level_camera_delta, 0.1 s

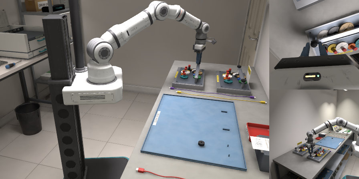R 433 520 1583, 0 100 -1, -49 -1 -87, 31. Base. Camera 615, 0 42 91, 100 0 0

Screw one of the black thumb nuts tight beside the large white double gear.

R500500500501445501500 B500500500
